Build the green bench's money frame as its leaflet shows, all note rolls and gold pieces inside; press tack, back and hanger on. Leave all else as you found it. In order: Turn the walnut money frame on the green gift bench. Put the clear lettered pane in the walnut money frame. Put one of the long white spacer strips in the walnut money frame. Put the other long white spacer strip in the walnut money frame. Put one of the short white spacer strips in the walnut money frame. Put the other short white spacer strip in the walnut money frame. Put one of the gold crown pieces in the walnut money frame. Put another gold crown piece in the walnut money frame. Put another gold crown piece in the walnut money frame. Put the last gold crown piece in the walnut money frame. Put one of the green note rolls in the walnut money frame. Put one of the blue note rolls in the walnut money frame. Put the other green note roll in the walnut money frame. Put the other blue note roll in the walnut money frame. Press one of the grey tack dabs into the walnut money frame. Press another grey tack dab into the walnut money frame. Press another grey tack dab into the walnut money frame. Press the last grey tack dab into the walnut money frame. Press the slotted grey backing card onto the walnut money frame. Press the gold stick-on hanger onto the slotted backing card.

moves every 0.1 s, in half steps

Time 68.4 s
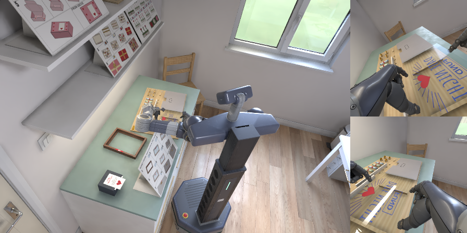C545 R539835581446584510516499599058t513499625i514599626m506544572r490541564l478540557e635821562 L494835588521598498485501401058t514503624i515405625m506456572r490460565l478461559e473753494

R501498498
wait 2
R509492518500496500500 L511494514500498500500m500500501
R518488540500494500500 L518488531500494500500
R525484559500492500500 L524484545500492500500
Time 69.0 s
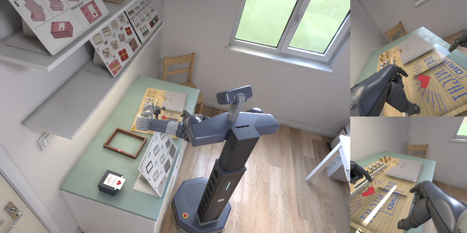C545 R541834585446584509514499599058t513499625i514599626m506544572r490541564l478540557e638821563 L495834591521598498487501401058t514503624i515405625m506456573r490460565l478461559e474752497

R528480570500490500500 L529482554500490500500e512478557
R531478573500488500500 L530482557501488498500e517472562
R531480573501488498500 L530482557501488498500e517484557
R529482572501490498500 L530480557501490498500e516494553
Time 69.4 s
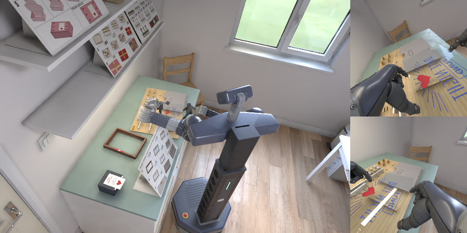C545 R547830601446584504506499600058t514499625i514599626m506544572r490541564l478540557e646818566 L501831604522597499494501400058t514503624i515405625m506456573r490460565l478461559e477747509

R528480574500490500500 L530482557500490500500e520490554
R528482574500488500500 L530484557500488500500e525484557
R529482572501488498500 L533484556501488498500e529484559
R529484572501490498500 L533486556501488498500
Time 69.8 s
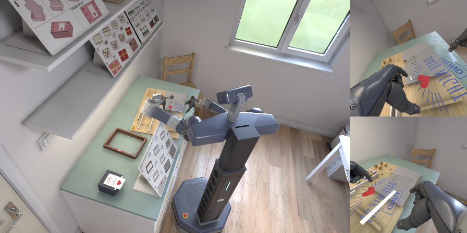C545 R553827618447585500497499600058t514499625i514599626m506544572r490541564l478540557e652814571 L507828616523597501502500400058t514503624i514405625m506456573r490460565l478461559e482745520

R528484574500490500500e521468526 L530486557502488501500
R526486573500488500500 L530486557502488501500
R526484573501488498500 L530486557501488498500
R526486573501490498500 L530488557501490498500
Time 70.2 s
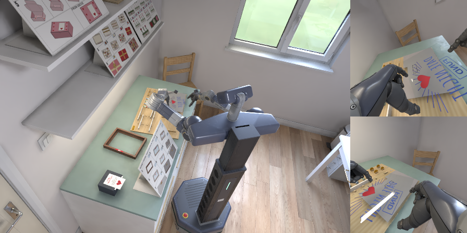C545 R559824634448586495489499599058t514499625i514599626m506544572r490541564l478540557e655807576 L513825629524597503511500401058t514503624i515405625m506456573r490460565l478461559e489742532

R526488570500490500500 L529490554500490500500
R522490560500492500500 L525490548500490500500
R517490546503494499500 L522490537502492501500e524516532
R508494524503496499500 L511494519e511518519
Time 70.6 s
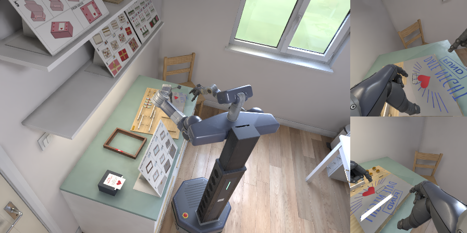C545 R564822648449586492482499598058t514499625i514599626m506544572r490541564l478540557e655802580 L518824640524597504518500402058t514503624i515405625m506456573r490460565l478461559e496744540

L505496504e505508507
R500498496
hold
hold
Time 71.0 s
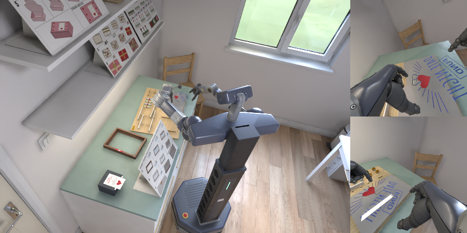C545 R564821649450586492482498598058t514499625i514599626m506544572r490541564l478540557e655801581 L519824641524597505518501402058t514503624i515405625m506456573r490460565l478461559e496744541

R501492498e501486503 L501492498e501498503
R499480497e500474504 L501480498e501486503
R501466498e497464501 L502466496e501474503
R502456496e496458500 L502454496e501464503
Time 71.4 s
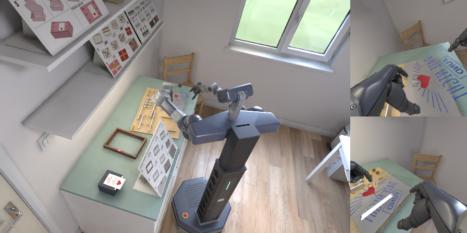C545 R564817649450586492482498598058t514499625i514599626m506544572r490541564l478540557e656797581 L519820641524597505518501402058t514503624i515405625m506456573r490460565l478461559e496740541

R500446496e496452503 L504444497e501458503
R500448496e496452505 L503448499e503460504
R501452498e496454503 L501452498e503462504
R501456498e496456503 L501456498e503464504
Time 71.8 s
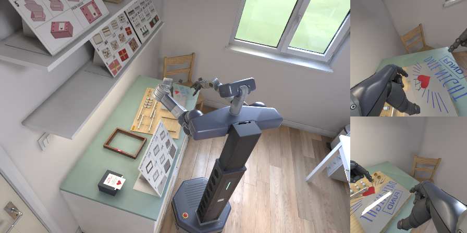C545 R564806649450586492482498598058t514499625i514599626m506544572r490541564l478540557e656787581 L519808641524597505518501402057t514503624i515405625m506456573r490460565l478461559e496730540

R501460498e497460501 L504460497e503466504
R501462498e496462500 L504462497e502468505
R501458498e496458500 L502458496e503466504
R500458496e497458501 L501460498e502466505
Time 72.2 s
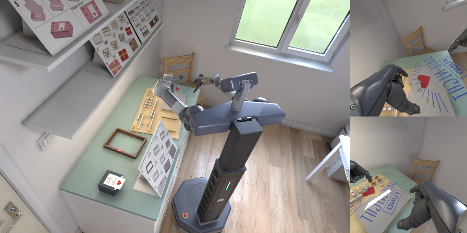C545 R564798649450586492482498598058t514499625i514599626m506544572r490541564l478540557e656778581 L519800641524597505518501402057t514503624i515405625m506456573r490460565l478461559e496721540

R500458496e497458501 L502458496e502466505
R501460498e497458501 L504458497e503466504
R501460498e497458501 L503458499e502466505
R501466498e496460498 L503468499e504470506
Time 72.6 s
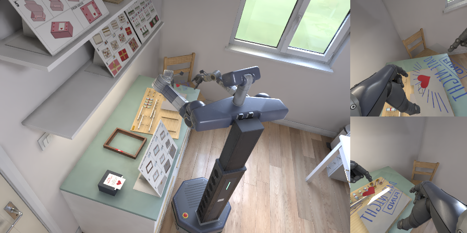C545 R564789649450586492482498598058t514499625i514599626m506544572r490541564l478540557e656769581 L518791641524597505518501402057t514503624i515405625m506456573r490460565l478461559e496712540

R502478496e496472498 L502478496e502480505
Le501498507
hold
L503498499
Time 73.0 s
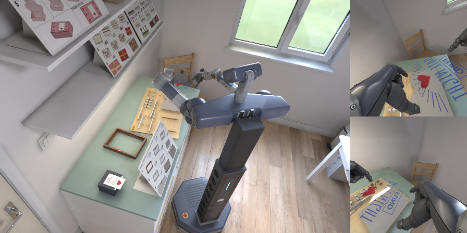C545 R564786649450586492482498598058t514499625i514599626m506544572r490541564l478540557e656766581 L519789641524597505518501402057t514503624i515405625m506456573r490460565l478461559e496709541

hold
hold
B500500501
B500500506
B501499515
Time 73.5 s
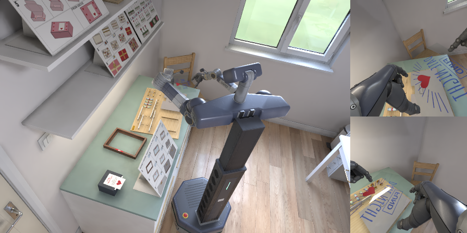C545 R563786649450586492481498598058t514499625i514599626m506544572r490541564l478540557e655766581 L518788640524597505519501402057t514503624i515405625m506456573r490460565l478461559e496709540

B501499525
B502498535
B502498543
B503498551
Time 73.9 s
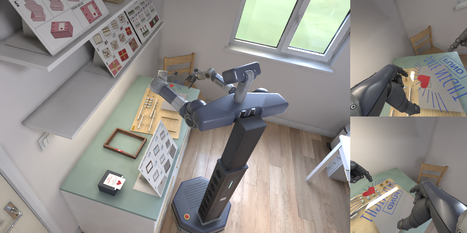C545 R547786645451586487471498596058t514499625i514599626m506544572r490541564l478540557e646766587 L503788632523597508529501404057t514503624i515405625m506456573r490460565l478461559e491709530

R499498497 B503498558
B503497564
B503497569
B504497573
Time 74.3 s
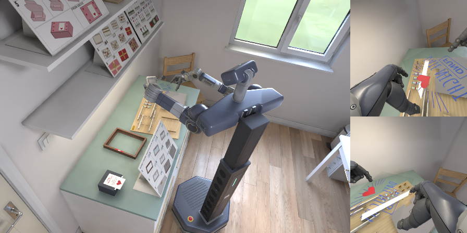C545 R518786632454586478454498589058t514499625i514599626m506544572r490541564l478540557e626765595 L477789611521597512547501412057t514503624i515405625m506456573r490460565l478461559e485709509

B504497577
B504497579
B504497580
B504497580
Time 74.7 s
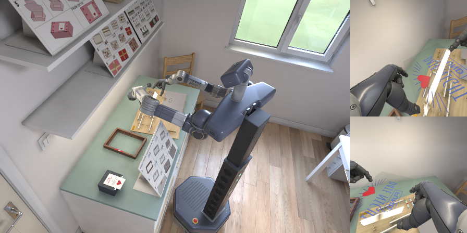C545 R485786610461586467434498575058t514499625i514599626m506544572r490541564l478540557e599765599 L451788579518597517566501425057t514503624i515405625m506456573r490460565l478461559e483709482

B504497578
B504497575
B504497571
B503497567
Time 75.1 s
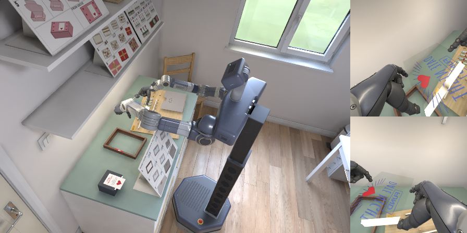C545 R460786581470586459418498558058t514499625i514599626m506544572r490541564l478540557e573765597 L433788543514597521582501443057t514503624i515405625m506456573r490460565l478461559e488709456

B503497561
B502497554
B502498546
B502499538
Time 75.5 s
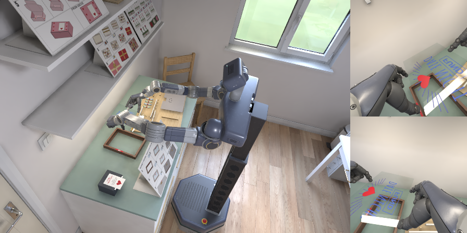C545 R447786557477586455410498543058t514499625i514599626m506544572r490541564l478540557e556765591 L427788515510597523590501457057t514503624i515405625m506456573r490460565l478461559e495709438

B502499530
B501499521
B500499511
hold
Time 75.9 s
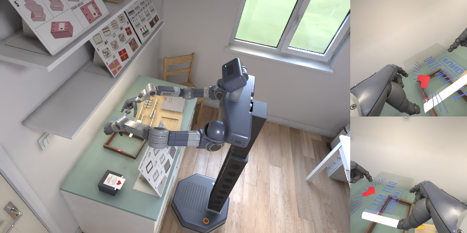C545 R442786546480586453407498537058t514499625i514599626m506544572r490541564l478540557e549765588 L425789503508597523593501463057t514503624i515405625m506456573r490460565l478461559e498709431

hold
hold
hold
hold
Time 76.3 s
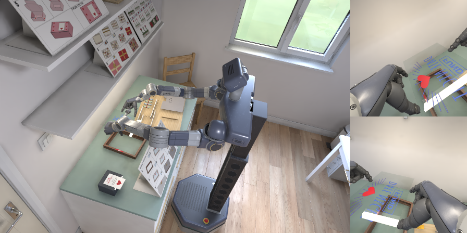C545 R443786547480586453407498537058t514499625i514599626m506544572r490541564l478540557e549765588 L425788504508597523593501463057t514503624i515405625m506456573r490460565l478461559e498709432

hold
hold
hold
R492498505 L492498503
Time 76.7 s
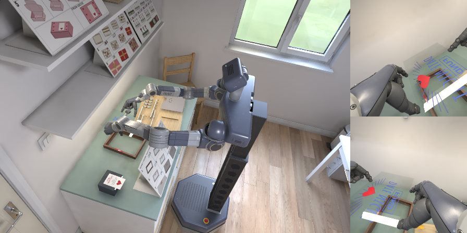C545 R442786547480586453407498537058t514499625i514599626m506544572r490541564l478540557e549765588 L425788504508597523593501463057t514503624i515405625m506456573r490460565l478461559e498709432

R477498508 L479498508
R459498512 L461500514
R448498517 L448498519
R446498520 L444498522
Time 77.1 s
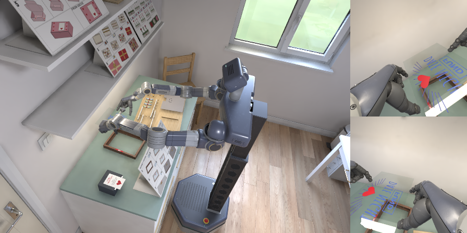C545 R432786550480586453407499537058t514499625i514599626m506544572r490541564l478540557e543761585 L415788507509597523593500463057t514503624i515405625m506456573r490460565l478461559e496717437

R448496519 L448498521
R459496514 L461498516
R475498509 L477500508
R494512501 L496512500
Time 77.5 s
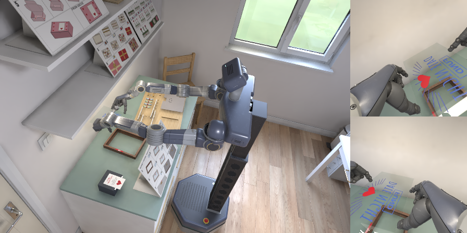C545 R424787553480586453407499537058t514499625i514599626m506544572r490541564l478540557e537754579 L407789510509597523593500463057t514503624i515405625m506456573r490460565l478461559e494726449

R510528495 L514528495
R523550488 L525548489e500508484
R529564487e521536504 L531562487e500514482
R531570487e522536504 L531568487500498500500
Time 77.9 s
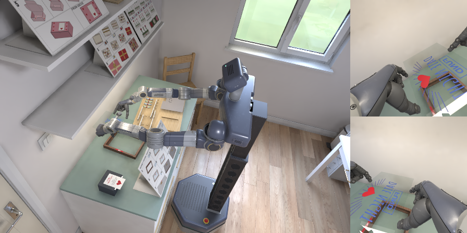C545 R428799551480586453407498537058t514499625i514599626m506544572r490541564l478540557e540761580 L411801508508597523593501464057t514503624i515405625m506456573r490460565l478461559e494728445

R531570487500498500500 L533570489
R531570489 L533570489
R531570487 L531568487
R531570487 L531568487
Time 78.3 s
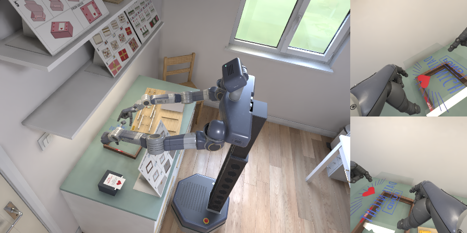C545 R434815548481586453407498536058t514499625i514599626m506544572r490541564l478540557e546769580 L417817505508597523593500464057t514503624i515405625m506456573r490460565l478461559e495734441

R531570487 L533568487
R529568487 L533568487
R529566487 L531566489e508532501
R525554489 L525554489e505530506
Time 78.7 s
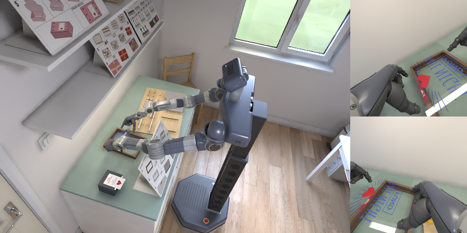C545 R440830545481586453407499536058t514499625i514599626m506544572r490541564l478540557e551777577 L424832502508597523593500464057t514503624i515405625m506456573r490460565l478461559e496742439

R517540492 L517536492e506526503
R510520495 L512518495e504518502
Le500510504
hold
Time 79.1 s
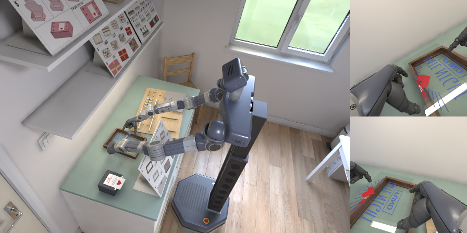C545 R441834545481586453407498536058t514499625i515599626m506544572r490541564l478540557e552779576 L425836501508597523593500464057t514503624i515405625m506456573r490460565l478461559e497745438

hold
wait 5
R504496500 L504496500
hold
hold
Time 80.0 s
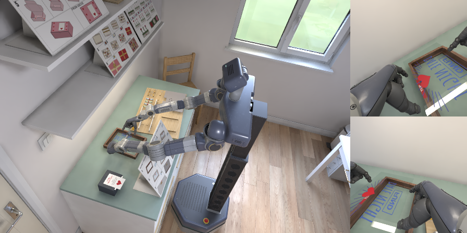C545 R441833545481586453407498536058t514499625i515599626m506544572r490541564l478540557e553779576 L425836501508597523593500464057t515503624i515405625m506456573r490460565l478461559e497744438

hold
R504482500 L504480502
R504462500l501500501 L504460502i500499500m500500501r500500501l500500501
R504440502e500488520 L504438500
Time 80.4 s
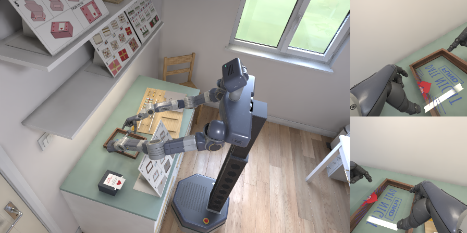C545 R441828545481586453407498536058t515499625i515599626m506544572r490541564l479540558e553779577 L425830501508597523593501464057t515503624i515404625m506456574r490460565l478461559e496741437

R506426503e498484524 L504426502
R504422504e496482521 L504420502e498446484
R504422502498500500500e492482517 L504420502498500500500e500450484
R504420502e491480515 L504420504
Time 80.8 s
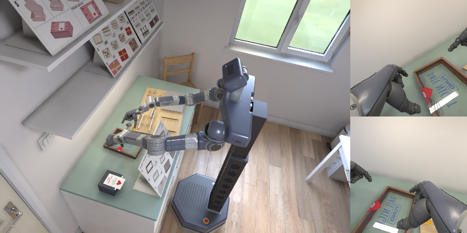C545 R442811545480586453407498536058t515499625i515599626m506544572r490541564l479540558e553776582 L425813502508597522593501464058t515503624i515404625m506456574r490460566l478461559e496727434

R504420502e487476513 L502420504
R504422502e485474514 L504420504
R504422502e483472514 L504420504
R504422504 L505420506
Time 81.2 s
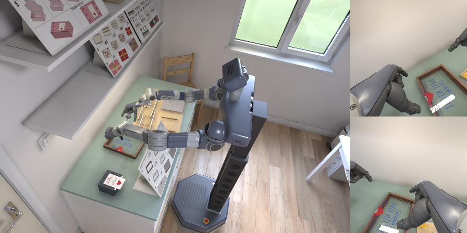C545 R442794546480586453407498536058t515499625i515599626m506544572r490541564l479540558e551771585 L425796502508597522593501464058t515503624i515404625m506456574r490460566l478461559e497715432

R507426511 L507426511
R516448535498500502500 L514448535
R522474556 L522472558498502502500
R527492570 L525488572
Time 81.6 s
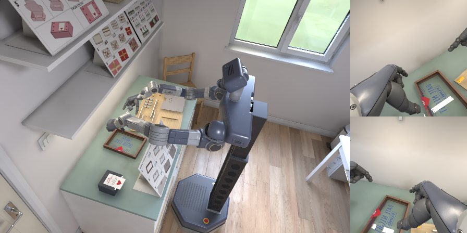C545 R445785554479585452407498536058t515499625i515599626m506544572r490541564l479540558e552768590 L428786511507597522593501464058t515503624i515404625m506456574r490460566l478461559e498707435

R527502572498500500500e531506527 L525498572e493502549
R525522564e532512521 L525516564498500500500e490524541
R521540548498502500500e531520509 L521536548e488536537
R513560525e524526498 L513558527e487546527
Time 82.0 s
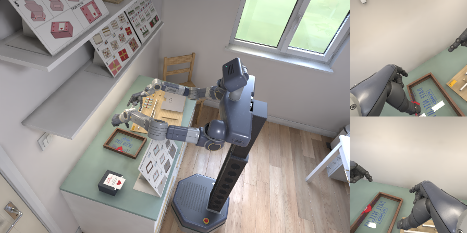C545 R450791567479584451407498537058t515499625i515599626m506544572r490541564l479540558e560771594 L433792524507598520593501463058t515503624i515404625m506456574r490460566l478461559e496710444

R505572508e517526488 L505572508500500502500e489560513
R502576500e512526483 L502578500
R502576500e510522481 L502576498e493564509
R502578500e508520481 L504576500e497570508
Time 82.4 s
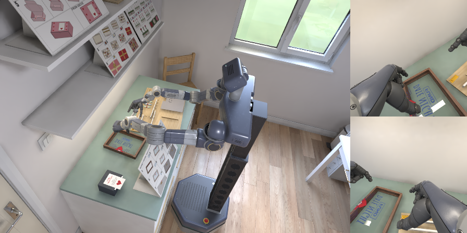C545 R450808568479584451407498537058t515499625i515599626m506544572r490541564l479540558e563777591 L433809524507598520593501463058t515503624i515404625m506456574r490460566l478461559e495722446

R504574502500500502500e506518483 L506574501
R504560502 L504560502
R502542500 L502542500
R502522498 L502520498
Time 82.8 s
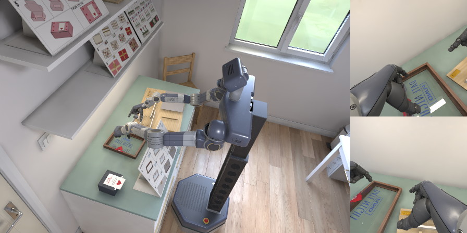C545 R450821568478584451407498537058t515499625i515599626m506544572r490541564l479540558e565781588 L433821525507598521593501463058t515503624i515404625m506456574r490460566l478461559e495733449

L504504498
hold
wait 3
R502498500
hold
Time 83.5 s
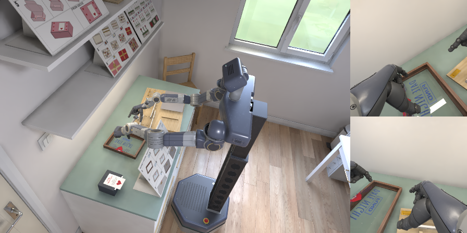C545 R450821568478584451407498537058t515499625i515599626m506544572r490541564l479540558e565781588 L433821525507598521593501463058t515503624i515404625m506456574r490460566l478461559e495733449

hold
B500501500
B500510501
L502500498 B500524504
L501500492 B499538506
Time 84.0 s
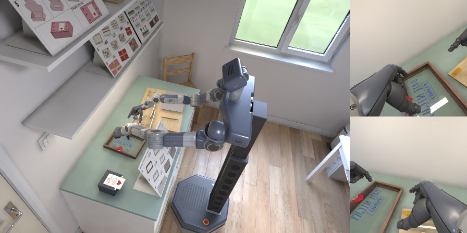C545 R449821565478584450407498537058t515499625i515599626m506544572r490541564l479540558e563781583 L432821521506598520593501464058t515503624i515404625m506456574r490460566l478461559e493733444

B499543507
B500540506
B500527504
L507498513498502500500
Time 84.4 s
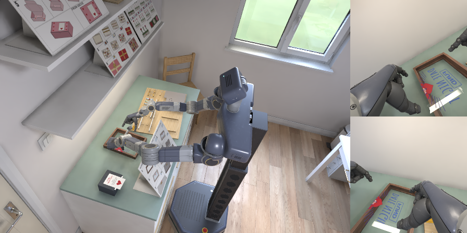C545 R442820541480585451406497535058t515499625i515599626m506544572r490541564l479540558e557781566 L426822498507597522594501466058t515503624i515404625m506456574r490460566l478461559e490733426

hold
L509496517
hold
hold
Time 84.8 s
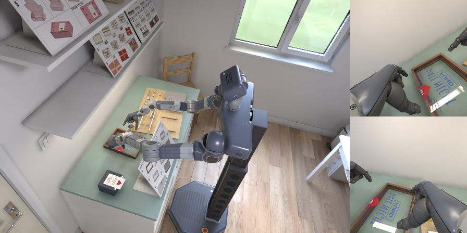C545 R443821547479584450406498535058t515499625i515599626m506544572r490541564l479540558e557781567 L427821503507598520593501465058t515503624i515404625m506456574r490460566l478461559e490734427

hold
hold
hold
hold
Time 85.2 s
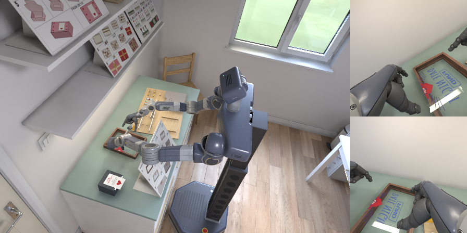C545 R443821544479584451406498535058t515499625i515599626m506544572r490541564l479540558e557781567 L426822500507598521594501465058t515503624i515404625m506456574r490460566l478461559e490734426

hold
hold
R502510498 L502510498
R502524498 L502524498
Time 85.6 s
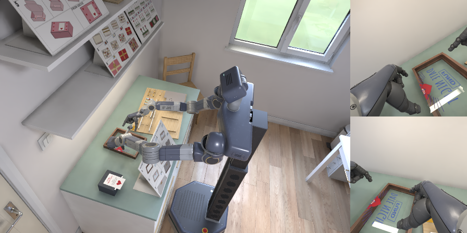C545 R443822545479584450406498535058t515499625i515599626m506544572r490541564l479540558e557781566 L426822501507598520594501465058t515503624i515404625m506456574r490460566l478461559e490735426

R500538500 L504540500
R500548504 L504548502
R502544502 L504542502
R502530502 L504528502
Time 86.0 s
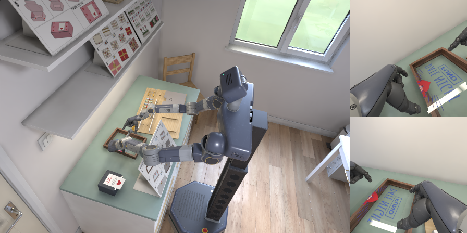C545 R442831545479584450406498535058t515499625i515599626m506544572r490541564l479540558e556782564 L426832501507598520594501465058t515503624i515404625m506456574r490460566l478461559e491743429

R502512502 L504512500
R504502500
L502498498
hold
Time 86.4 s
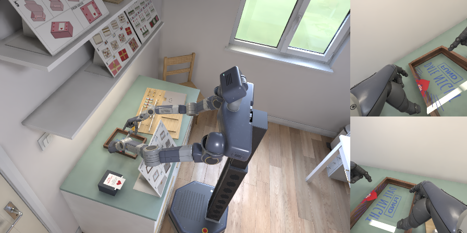C545 R443833545479584450406498535058t515499625i515599626m506544572r490541564l479540558e556783563 L426834501507598520594501465058t515503624i515404625m506456574r490460566l478461559e492744430

L504498500
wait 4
R502498498
R500498496
L504498498
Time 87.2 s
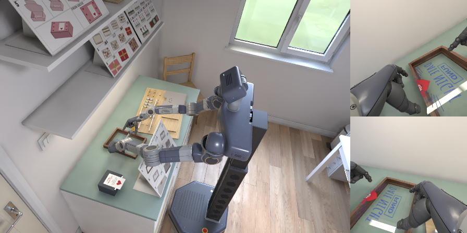C545 R442833545479584450406498535058t515499625i515599626m506544572r490541564l479540558e556782563 L426834501507598520594501465058t515503624i515404625m506456574r490460566l478461559e492744430

hold
hold
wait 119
R502508500 L500506496
R502520502 L497516492
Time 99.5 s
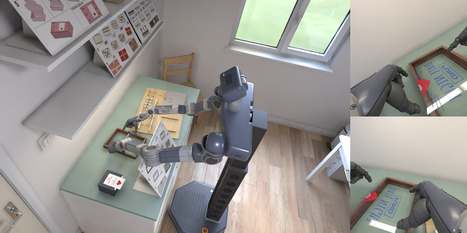C545 R442834545479584450406498535058t515499625i515599626m506544572r490541564l479540558e556782563 L426835501507598520594501465058t515503624i515404625m506456574r490460566l478461559e492745430

R502530502498500500500 L495524488
R502532502498502500500 L493524489498502500500
R502530500 L497524492
R502524500 L502524498
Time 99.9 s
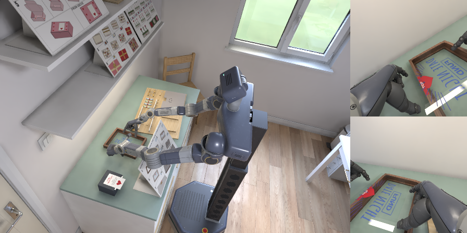C545 R442841546479584450407498536058t515499625i515599626m506544572r490541564l479540558e555783561 L424840499507598519593500464058t515503624i515404625m506456574r490460566l478461559e494752431

R502518500500500500500 L504518498
R502510498 L504510498
R502502496 L504502502
R502498494 L506500506
